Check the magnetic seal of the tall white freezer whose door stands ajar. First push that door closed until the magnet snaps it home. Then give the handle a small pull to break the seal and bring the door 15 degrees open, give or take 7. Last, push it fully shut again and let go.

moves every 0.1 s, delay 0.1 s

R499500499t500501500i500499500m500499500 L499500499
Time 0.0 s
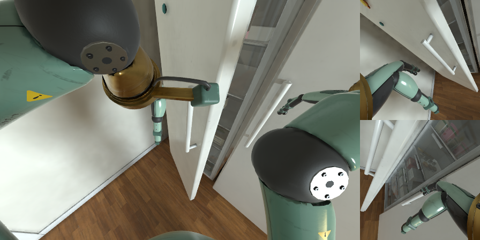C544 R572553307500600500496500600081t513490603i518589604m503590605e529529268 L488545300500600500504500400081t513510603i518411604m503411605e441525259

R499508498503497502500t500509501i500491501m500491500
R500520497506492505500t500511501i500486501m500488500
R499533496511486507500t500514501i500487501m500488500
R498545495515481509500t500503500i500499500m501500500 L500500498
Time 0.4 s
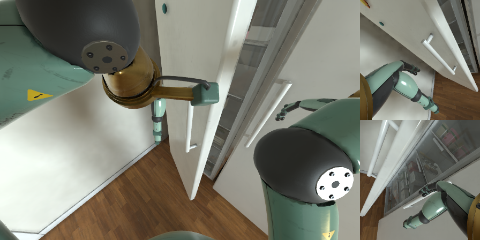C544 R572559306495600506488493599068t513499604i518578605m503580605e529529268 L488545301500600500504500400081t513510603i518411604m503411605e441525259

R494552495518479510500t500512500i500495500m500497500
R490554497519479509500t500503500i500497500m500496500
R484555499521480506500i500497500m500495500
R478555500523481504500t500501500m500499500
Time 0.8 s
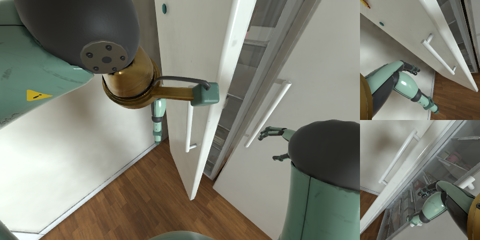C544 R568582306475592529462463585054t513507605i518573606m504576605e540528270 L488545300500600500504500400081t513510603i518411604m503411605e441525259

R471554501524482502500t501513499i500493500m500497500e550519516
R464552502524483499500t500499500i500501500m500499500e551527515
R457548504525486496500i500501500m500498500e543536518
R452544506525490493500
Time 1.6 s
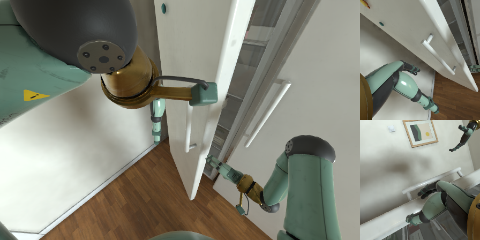C544 R530621313469559575432432526054t513506605i518572606m504573605e567556287 L487545300500600500504500400081t513510603i518411604m503411605e440525258

R439510512517509478500
R443502511513513477500
R451495510509516476500
R460489509505519477500e449493497
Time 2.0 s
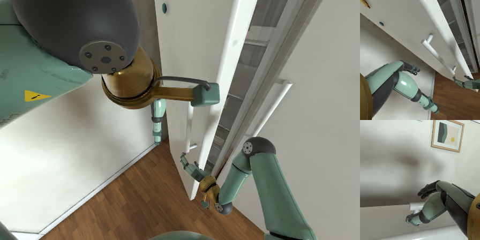C544 R507624320500545589417451525054t513506605i518572606m504573605e550567295 L488545300500600500504500400081t513510603i518411604m503411605e441525258

R469484508501520478500e455485492
R477480507498521480500e466484490
R486478506495523481500e477485491
R494477505493524483500
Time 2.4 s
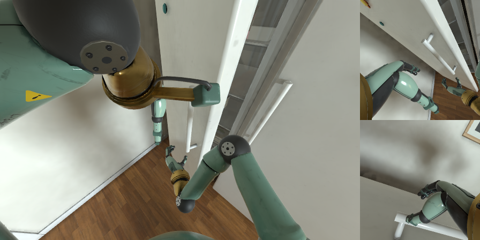C544 R497616324542538582417479552054t513506605i518572606m504573605e532562293 L488545300500600500504500400081t513510603i518411604m503411605e442525258

R499479503493520487500
R503484501494515491500
R504491500496509495500
R502496499
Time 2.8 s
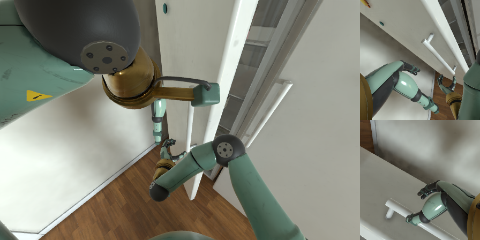C544 R498608325569536563433499574054t513506605i518572606m504573605e526558289 L488545300500600500504500400081t513510603i518411604m503411605e442525258

R501499499
hold
hold
hold
hold
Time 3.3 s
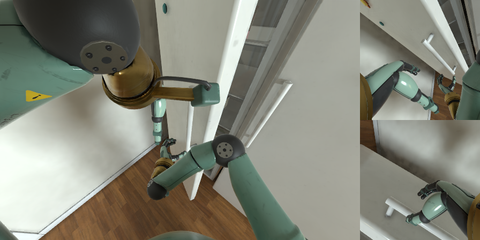C544 R497608325570535562434500575054t513506605i518572606m504573605e525557289 L488545300500600500504500400081t513510603i518411604m503411605e442525258

R502500498
hold
hold
R503499500i500501500m500499500
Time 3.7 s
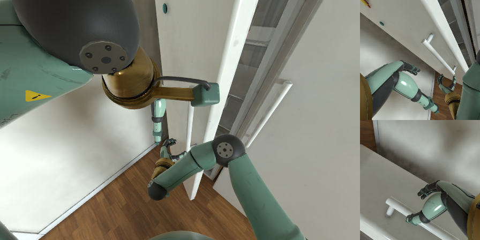C544 R498608325570535562434500575054t513506605i518572606m504573605e526557289 L488545300500600500504500400081t513510603i518411604m503411605e442525258

R513499506t500504500i500497500m500495500
R523500514
R527501518t500504500m500495500
R526500519t500504500i500497500m500495500
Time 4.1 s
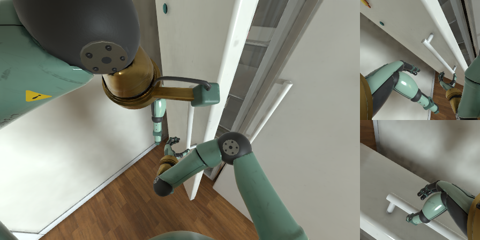C544 R503608328570535562434500575049t513508605i518571606m504569605e530556290 L488545300500600500504500400081t513510603i518411604m503411605e442525258

R520499516t500504500i500496500m500495500
R513499510t500504500i500496500m500495500
R506500504t500504500i500495500m500495500
R502500500t500504500i500494500m500495500
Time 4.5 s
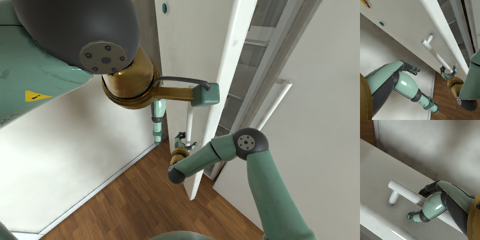C544 R511608335570536562434500575040t513512605i518567606m504563605e537554291 L488545300500600500504500400081t513510603i518411604m503411605e441525258

Rt500504500i500494500m500495500
Rt500505500i500493500m500495500
Rt500505500i500493500m500495500
Rt500505500i500493500m500495500
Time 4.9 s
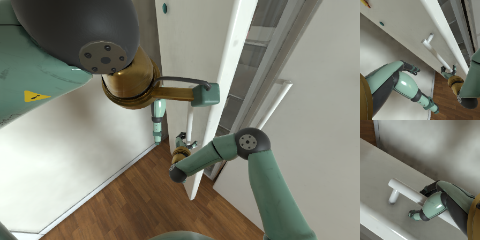C544 R512608335570535562434500575029t513517605i518560606m504557605e538554291 L488545300500600500504500400081t513510603i518411604m503411605e441525258

Rt500505500i500493500m500494500
Rt500505500i500493500m500494500
Rt500505500i500493500m500494500
Rt500506500i500493500m500494500
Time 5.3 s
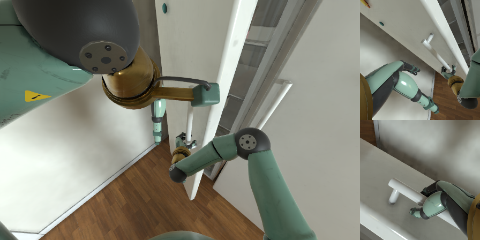C544 R511608335570535562434500575016t513523605i518551606m504551606e538554291 L488545300500600500504500400081t513510603i518411604m503411605e441525258

Rt500506500m500494500
Rt499506500i500498499m500494500
Rt499506499
hold
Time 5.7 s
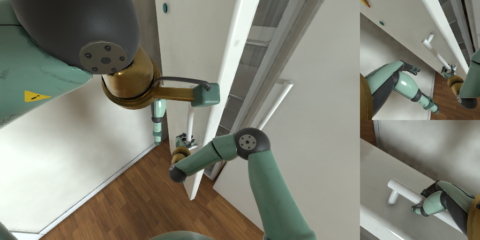C544 R512608335570535562434500575004t513529605i518548607m504544606e538554290 L488545300500600500504500400081t513510603i518411604m503411605e442524258

Rt501512495i499487496m500496497
Rt503522490i498479492m500493495
R505500500t504529484i497473487m500490494e506503502
R515500503t504527485m501492495e515502502
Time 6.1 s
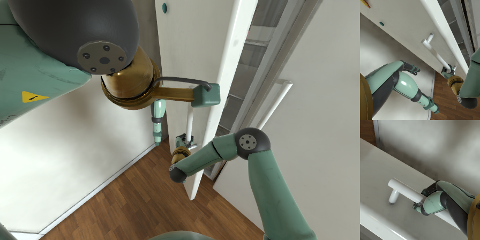C544 R511608335570535562434500575000t513535603i518546606m504540604e538554290 L488545300500600500504500400081t513510603i518411604m503411605e441524258

R528500507t503525486e523499501
R540500512t502523487e531497499
R546500515500501500500t503519489i497476487e534497497
R547500516t504520488i497478488m501497499e534498495
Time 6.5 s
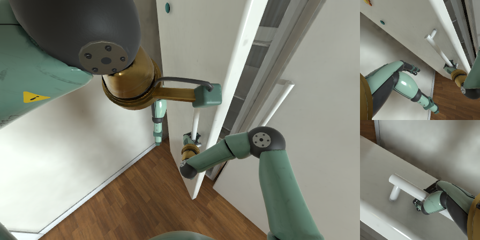C544 R520608338570535562434500575000t513541601i518543605m504534601e549553290 L488545300500600500504500400081t513510603i518411604m503411605e443524257

R545499517e532500494
R543499518t504521488i497478488e530501493 L500500498
R541499520e528503492
R540499521e525505492
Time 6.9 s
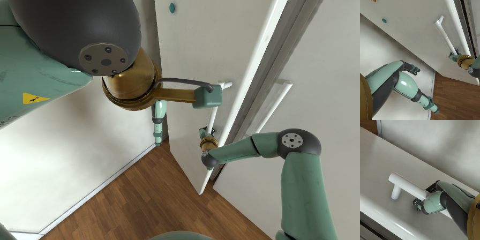C544 R539608347570536561434500575000t512542601i518542605m504534601e561552288 L488545300500600500504500400081t513510603i518411604m503411605e441524257

R536499520t504521487m501496498e519506494
R530500518500501500500i497478488e513506496
R524500514
R518499511
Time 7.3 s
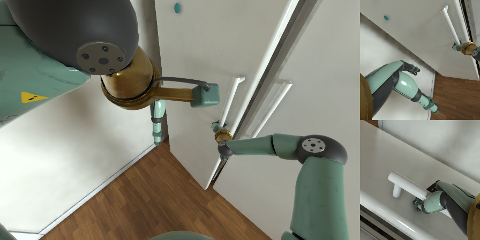C544 R555608357571536561435500576000t512542601i518541605m504534601e570554285 L488545300500600500504500400081t513510603i518411604m503411605e441525258

R513499508
R510499506
R508499505
R506499504
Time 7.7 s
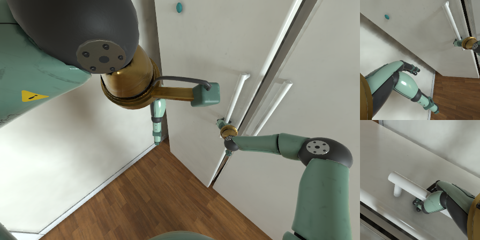C544 R561607361571536561435500576000t512542601i518541605m504532600e572555284 L488544300500600500504500400081t513510603i518411604m503411605e441524258

R504500502t504519489i497480489m500499500
R501500500t503513493i498484492m500501501
Rt504516491i497482491m500500501
R489498490t504520489i497479489m500499500
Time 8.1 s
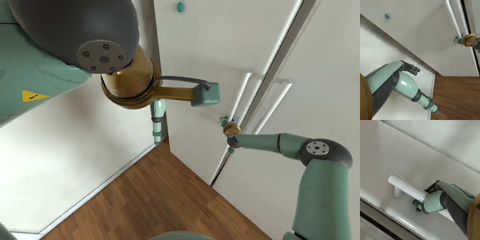C545 R564608364571536560436500577000t512541601i518542606m504532600e571555282 L487545300499600499504499400081t513510603i518411604m503411605e439524256

R489497492t504522487i497476487m500498500 L492499493
hold
R487497490m500499499
R482497487
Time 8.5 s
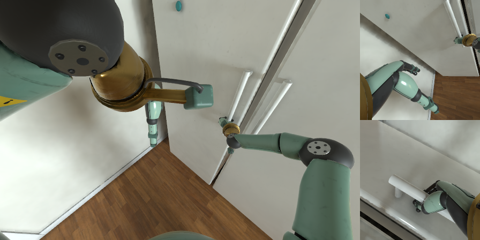C545 R563608362571536560436500576000t512541601i518542605m504531600e570555282 L486544298500600500504500400081t513510603i518411604m503411605e437524255

R478497484
R474496482
R472496481500498499500
R472495483
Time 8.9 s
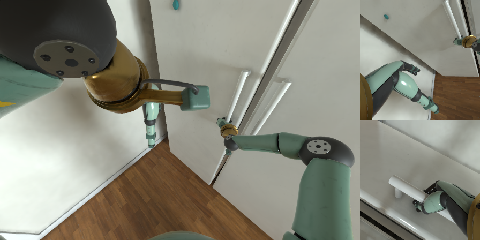C545 R558608359571536560436499577000t512541601i518542605m504531599e566553280 L484544297499600499504500400081t513510603i518411604m503411605e433524252

R477495487
R488497494t505523486i497479488m500499500
R499504500t505522487
R506506504
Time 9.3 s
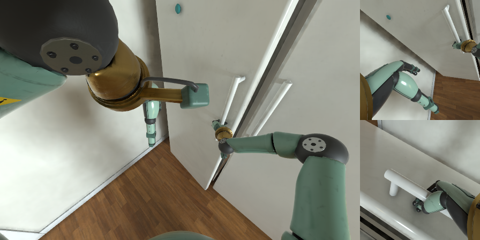C544 R554605358571535562434500575000t512542601i518539604m504531599e570553287 L486544299501600501504501400081t513510603i518411604m503411605e441525259

R505505502e501503501
R499502498
R489499492
R480497486
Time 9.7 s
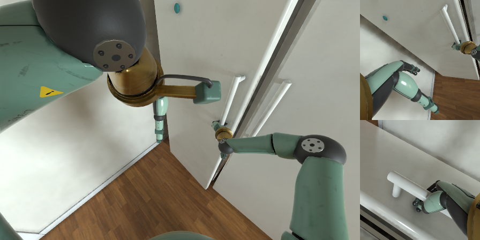C544 R554608357571536561435500576000t511542601i518539604m504531599e568553285 L488545301499600499504499400081t513510603i518411604m503411605e441525258

R473497482
R470497481
R471499482
R473500484e484502507
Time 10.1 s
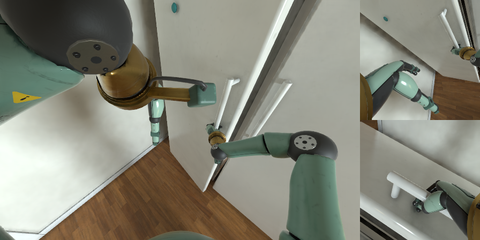C544 R545607351571535561435500576000t511542601i518539604m504531599e564552286 L487544300500600500504500400081t513510603i518411604m503411605e440525257

R478500487
R484500490500499500500
R491500494
R496500496
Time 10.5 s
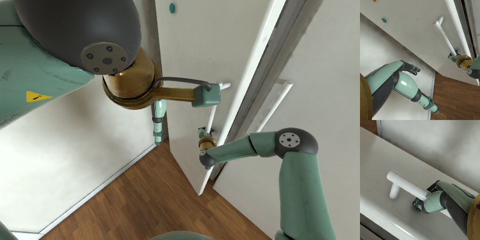C544 R535607346571535561434500576000t511542601i518539604m504531599e558552289 L488545300500600500504500400081t513510603i518411604m503411605e442525258

hold
hold
R502500499
R510500503500500500500
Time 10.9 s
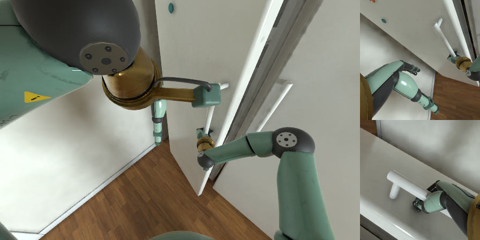C544 R534607346571535561434500575000t511543601i518539604m504531599e557552289 L488545300500600500504500400081t513510603i518411604m503411605e441524258

R520500507 L500500498
R529501513
R533501516
R535501518e521507495
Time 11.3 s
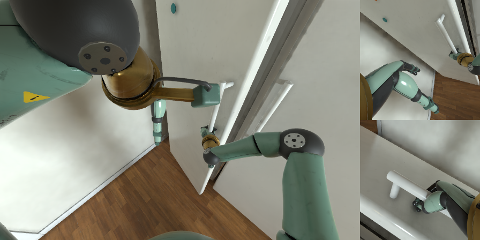C544 R541607349571535561434500575000t511543601i518539604m504531599e563552288 L488545300500600500504500400081t513510603i518411604m503411605e442525258

R532501519
R528501517
R522500515
R516499512
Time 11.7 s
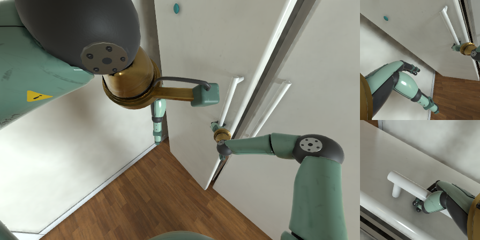C544 R554608358570536561434500575000t511543601i518539604m504531599e569554286 L488545300500600500504500400081t513510603i518411604m503411605e440525259

R513499509
R510499508500501500500
R508499507
R506499505
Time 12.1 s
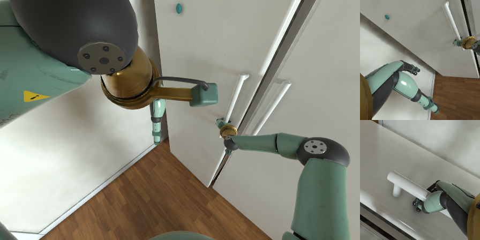C544 R560608363570536561434500575000t511543601i518539604m504531599e571555285 L487545300500600500504500400081t513510603i518411604m503411605e440525259

R504500504
hold
R490499495
R487497493
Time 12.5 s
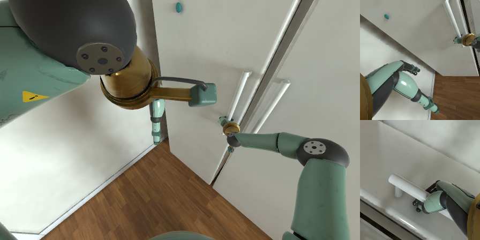C545 R563608365571537561435500576000t511542601i518539604m504531599e569555283 L487545300499600499504499400081t513510603i518411604m503411605e437525257

R488497494
R489498495t504516491i498485492
R494499496t501506497i499495498
R499499497t500499500i500501500m500501500
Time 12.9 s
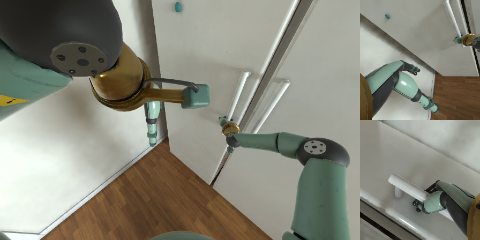C545 R562608364571536561435500576000t511542601i518539604m504531599e569555283 L485544299500600500504500400081t513510603i518411604m503411605e435525256

R499499497t500498500i500502500m500503500
R500500497t500497500i500503500m500505501
Rt499496500i500503499m500506501
Rt500482503i501512501m500518505
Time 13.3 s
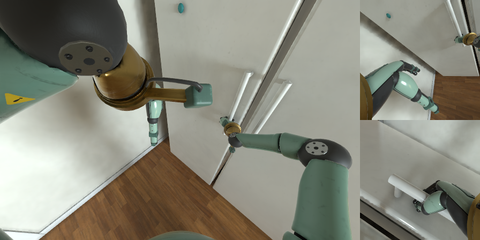C544 R565608365571536561435500576000t512541601i518544605m504532599e572556284 L486544300500600500504500400081t513510603i518411604m503411605e439525258

Rt500466503i501521501m499528507
Rt501455502i500521500m499538507
Rt500472501i499521499m499527503
R499499497t500489500
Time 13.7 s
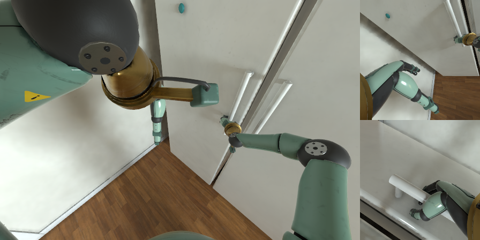C544 R566608365571536561435500576034t513513604i519562606m504558605e573556284 L488545300500600500504500400081t513510603i518411604m503411605e441525258

R495499494t499500501m500513500
R486500489i499503500m500510500e498500501
R473500478m500504500
R464499468t500501500m500499500
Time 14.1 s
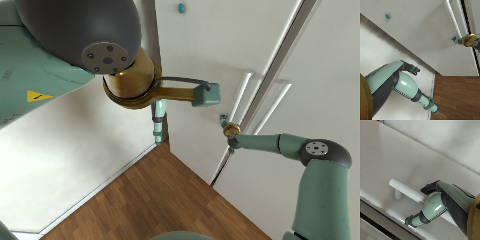C544 R563608363571536561435500576061t512502605i518575605m503577605e573556284 L488545300500600500504500400081t513510603i518411604m503411605e441525258

R459498464
R459499465
R464500469e481499508
R471500474
